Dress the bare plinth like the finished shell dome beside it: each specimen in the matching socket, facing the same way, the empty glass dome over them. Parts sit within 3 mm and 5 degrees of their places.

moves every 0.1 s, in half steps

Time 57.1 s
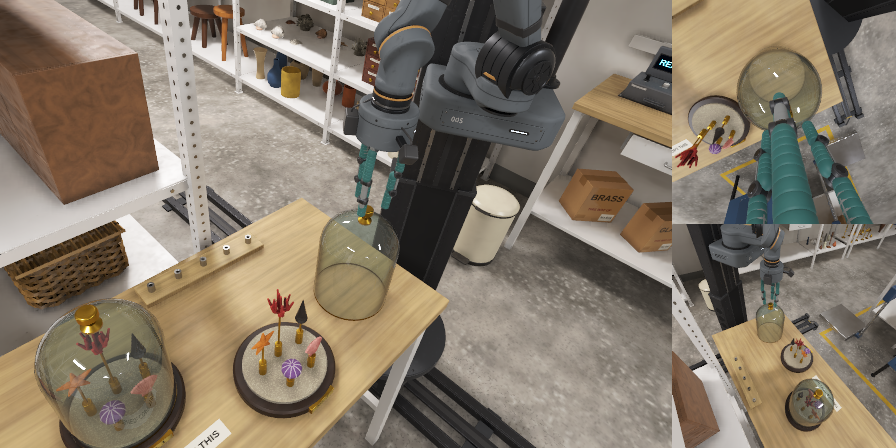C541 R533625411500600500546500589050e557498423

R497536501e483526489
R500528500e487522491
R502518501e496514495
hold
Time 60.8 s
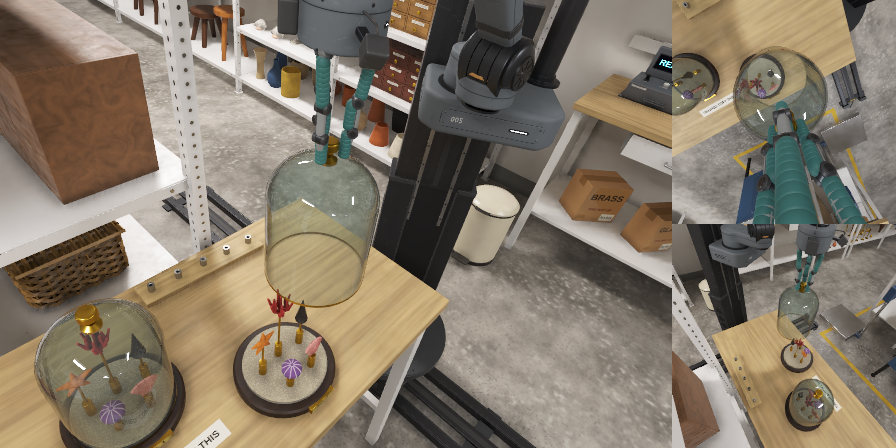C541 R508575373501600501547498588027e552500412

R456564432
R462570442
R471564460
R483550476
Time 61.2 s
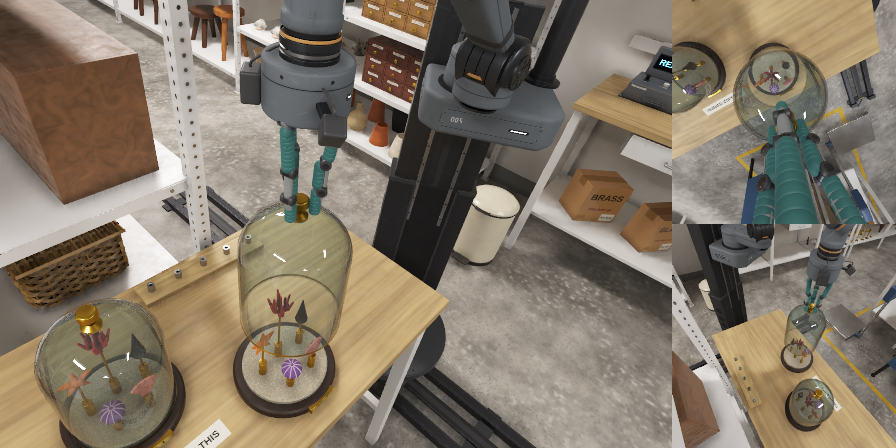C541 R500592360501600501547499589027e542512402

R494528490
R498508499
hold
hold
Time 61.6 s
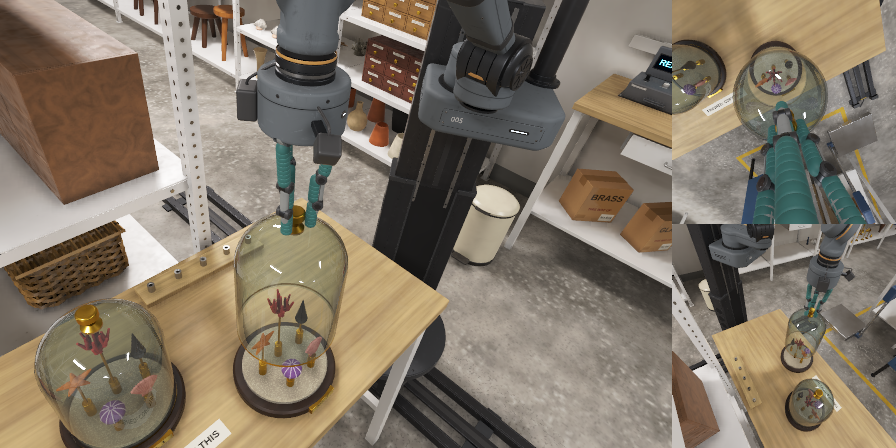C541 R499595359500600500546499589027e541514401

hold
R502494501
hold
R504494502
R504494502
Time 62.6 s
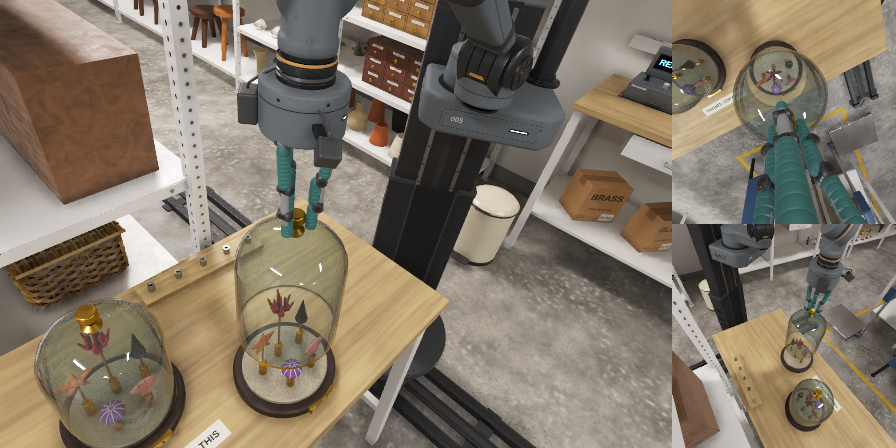C541 R499596359500600500547500589027e541514400

R500540500
R502552501
R502554501
R504554502
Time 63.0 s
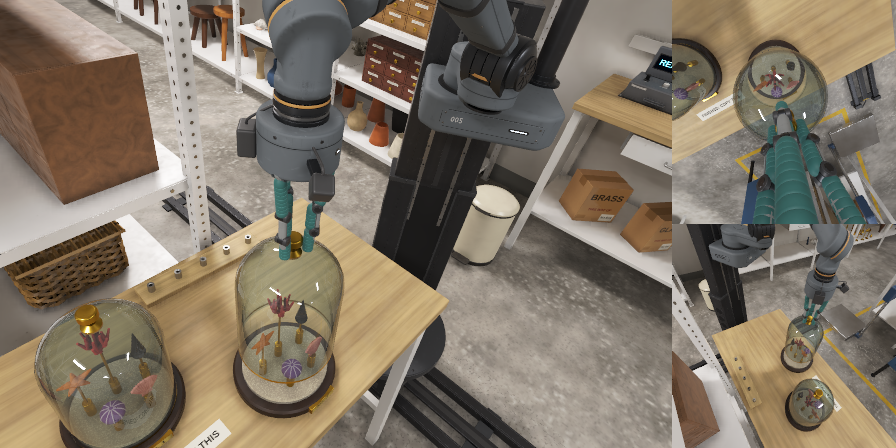C541 R499608359501600500547499588027e540518398

R501556503
R501552503
R499544502
R502532501
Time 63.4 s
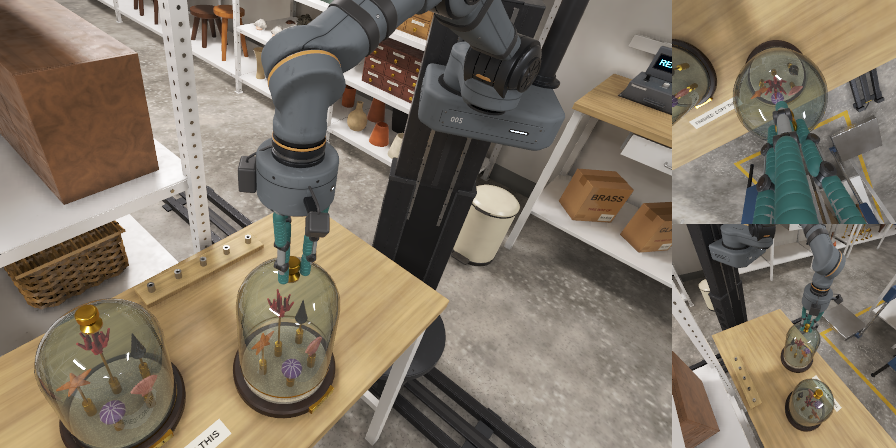C541 R499619359501600500547499589027e539523396

R502520501
R502504501
hold
hold
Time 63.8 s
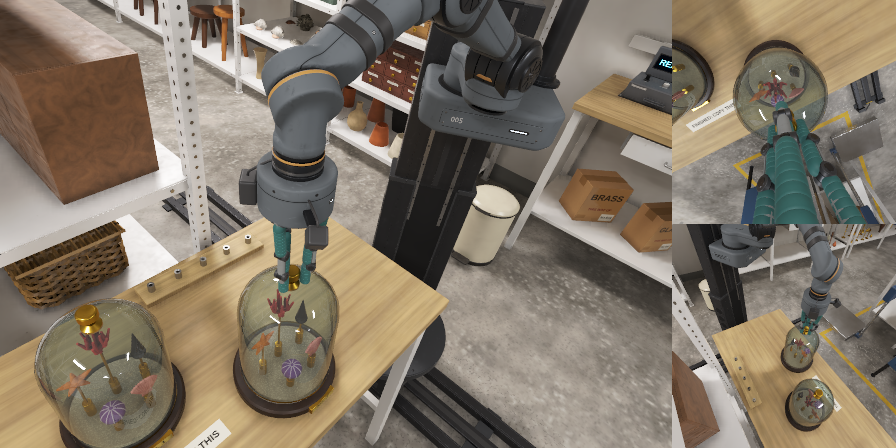C541 R500624359501600501546499589027e538525395

hold
hold
R502498501
R502502501502500501500
R502504501
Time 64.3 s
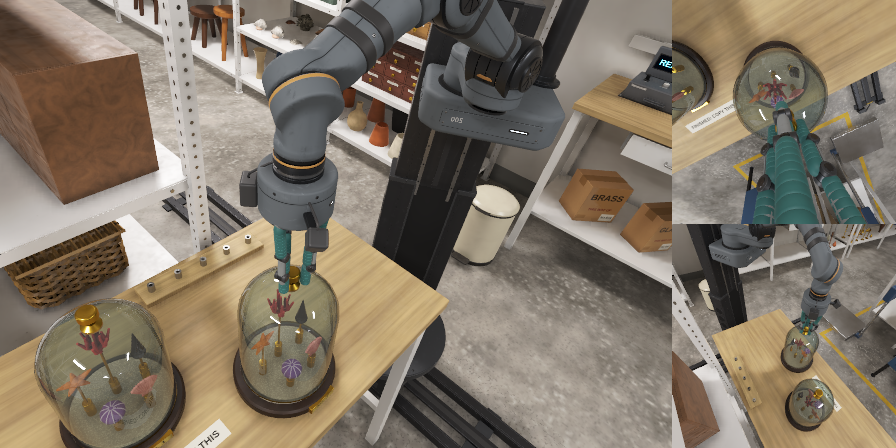C541 R500625359501600502547498588027e538525395

R502504501
R501504503
R501504503
R499504502
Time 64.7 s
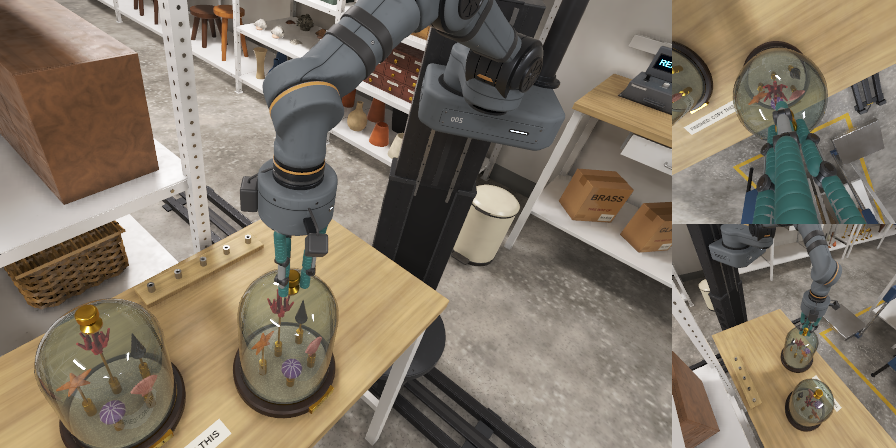C541 R500627359501600501546499589027e538526395

R502504501
R502494501
hold
hold
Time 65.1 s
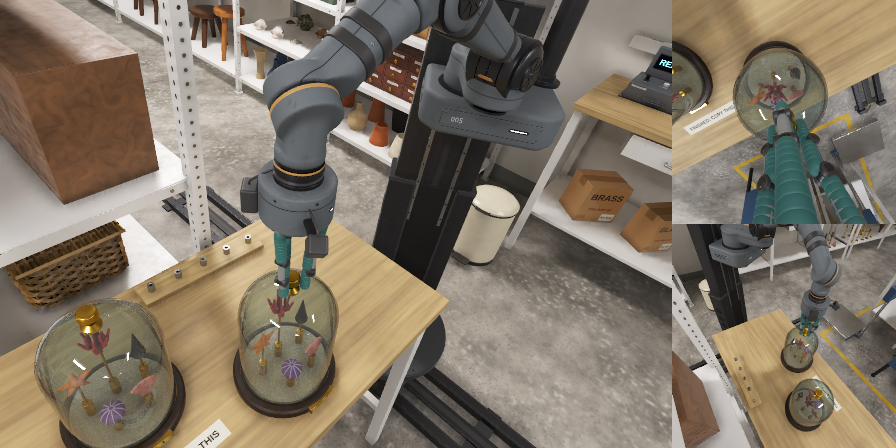C541 R500627359501600502546498589027e538527395

hold
hold
hold
R500494500500500500528
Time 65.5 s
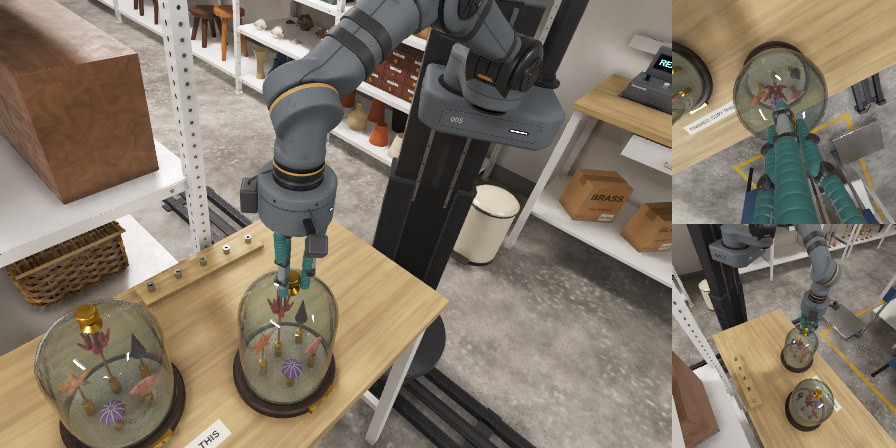C541 R500627359501600501546499589027e538527395

R500500500
hold
R502502501500500500500
hold
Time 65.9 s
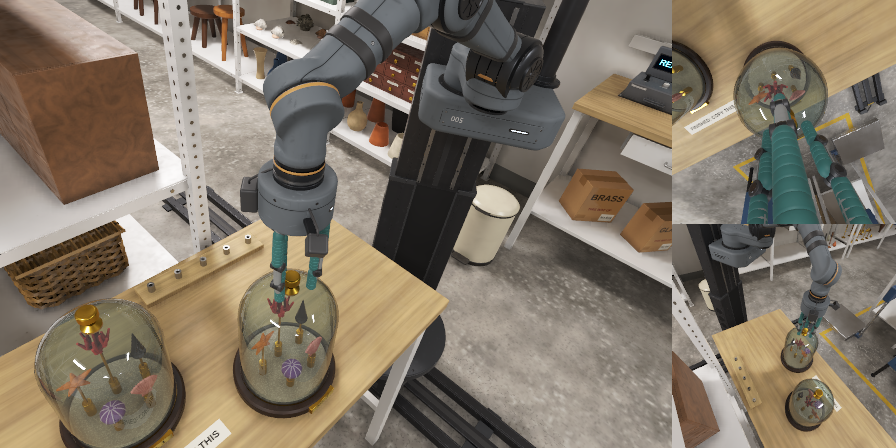C541 R500627359500600501546499589052e538527395

hold
hold
hold
hold
R500490500
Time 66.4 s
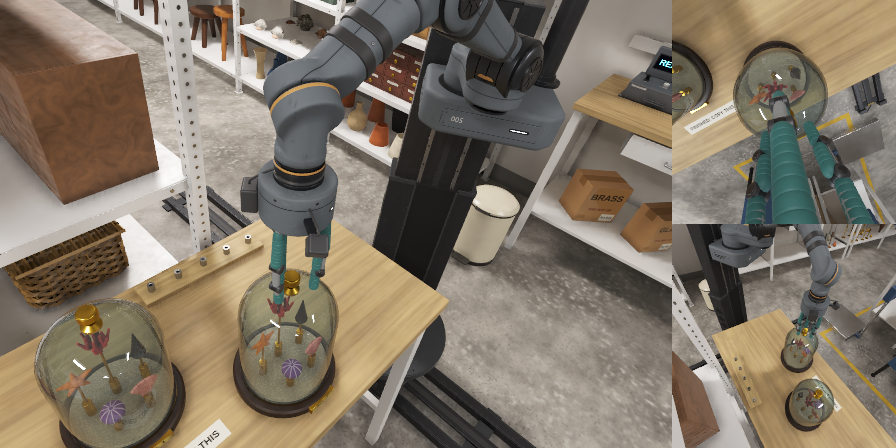C541 R500627359500600501546499589055e538527395

R502474501
R503456504
R503442506
R509432514
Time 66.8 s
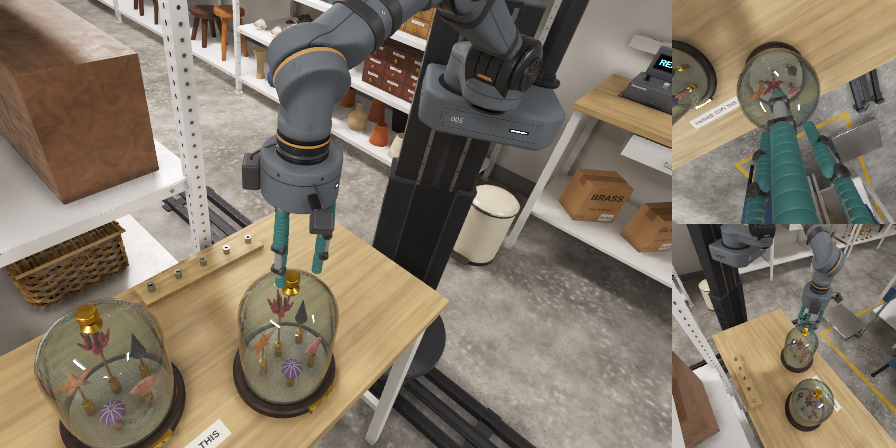C541 R500616360500600501546499589055e540522397

R516430522
R517438527
R518450525
R511470517
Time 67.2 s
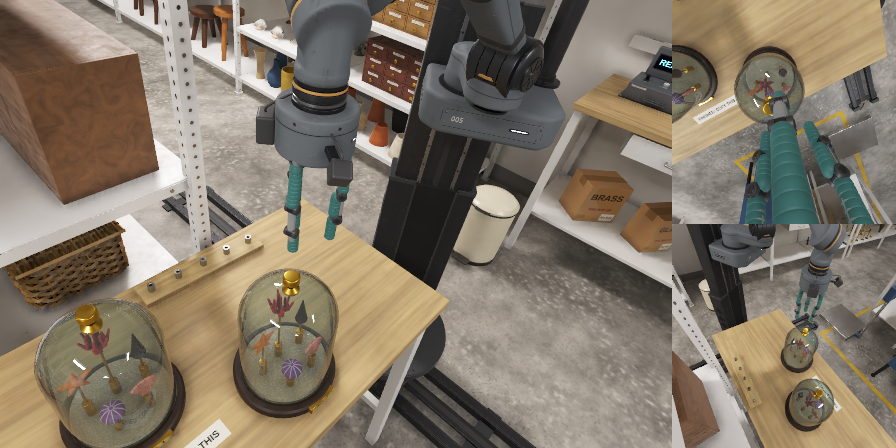C541 R504605365500600501546500589055e545512402

R504488505
hold
hold
hold
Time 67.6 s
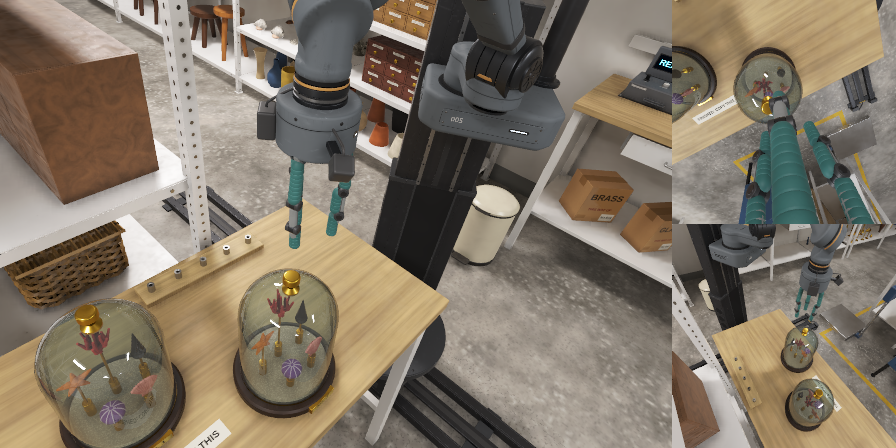C541 R504603365500600501546499589055e545512403

hold
hold
hold
R497500501
hold
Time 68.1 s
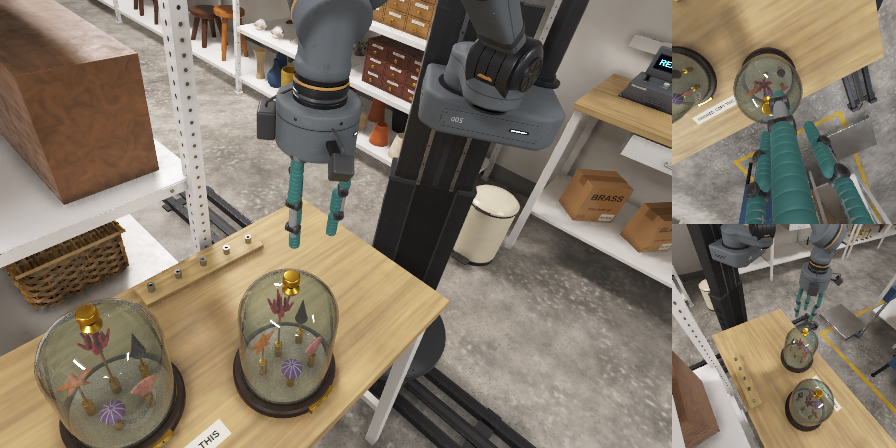C541 R504603365500600501546499589055e545512403

R500500500
hold
hold
hold
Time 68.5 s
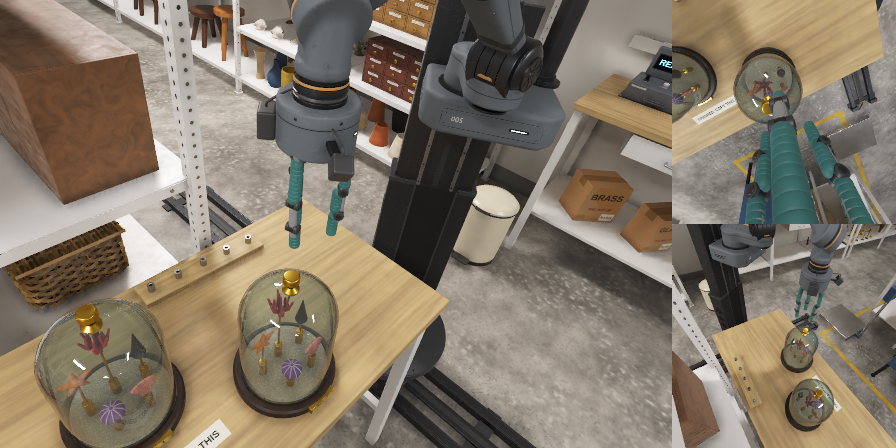C541 R504603365500600501546499589055e545512403

hold
hold
hold
hold
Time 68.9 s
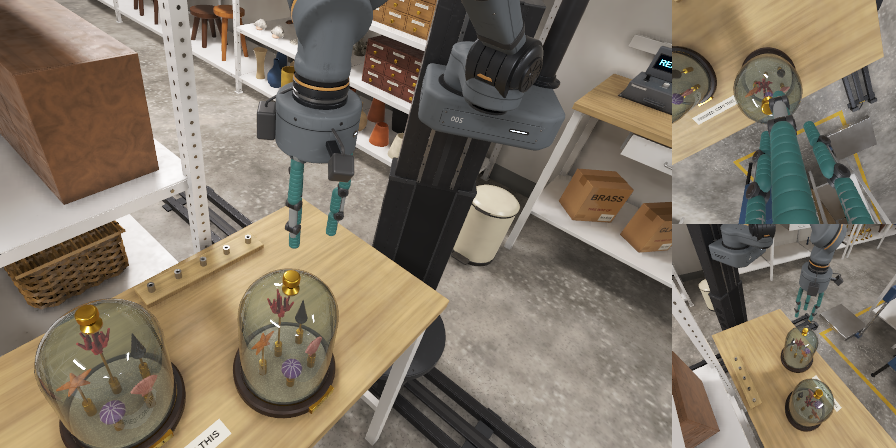C541 R504603365500600501546499589055e545512403

done
